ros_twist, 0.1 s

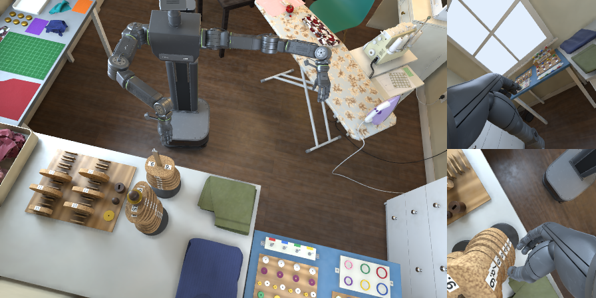R 659 -21 290, 87 7 -50, -49 -9 -87, 32, tips 13 17 105, 17 61 106, 4 61 106, -10 61 102, -23 63 92. L 400 756 417, 30 3 -95, -95 -9 -30, 81, tips 13 10 103, 18 -89 104, 3 -90 105, -11 -90 102, -24 -88 86. Base. Camera 1273 185 1569, -42 7 -90, -1 100 8

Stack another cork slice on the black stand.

right_twist: {linear: {x: -0.006, y: 0.010, z: 0.003}, angular: {x: 0.00, y: 0.00, z: 0.00}}
right_gripper: {position: 0.032}
right_thumb: {thumb_x: 0.000, thumb_y: 0.000, thumb_z: 0.000}
right_index: {index_x: 0.000, index_y: 0.000, index_z: 0.000}
right_middle: {middle_x: 0.000, middle_y: 0.000, middle_z: 0.000}
right_ring: {ring_x: 0.000, ring_y: 0.000, ring_z: 0.000}
right_little: {little_x: 0.000, little_y: 0.000, little_z: 0.000}
left_twist: {linear: {x: -0.004, y: 0.010, z: -0.003}, angular: {x: 0.00, y: 0.00, z: 0.00}}
left_gripper: {position: 0.081}
left_thumb: {thumb_x: 0.000, thumb_y: 0.000, thumb_z: 0.000}
left_index: {index_x: 0.000, index_y: 0.000, index_z: 0.000}
left_middle: {middle_x: 0.000, middle_y: 0.000, middle_z: 0.000}
left_ring: {ring_x: 0.000, ring_y: 0.000, ring_z: 0.000}
left_little: {little_x: 0.000, little_y: 0.000, little_z: 0.000}
cmd_vel: {linear: {x: 0.031, y: -0.049}, angular: {z: -0.02}}
